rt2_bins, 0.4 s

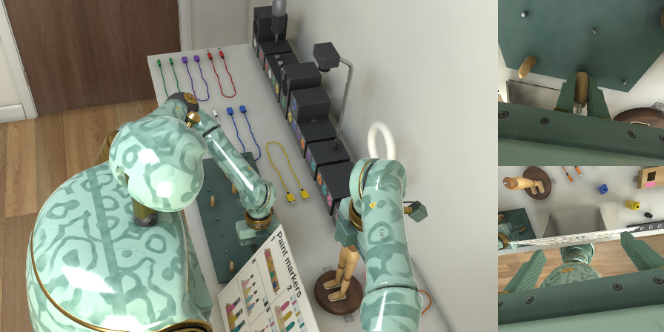R 412 -131 455, 0 0 -100, 0 -100 0, 110. L 366 189 40, -2 -25 -97, 100 -7 0, 17. Base. Camera 1 -618 1322, 26 64 -72, 94 -33 4

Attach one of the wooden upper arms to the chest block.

0 128 128 128 128 128 128 0 150 138 159 167 125 128 255 128 128 128
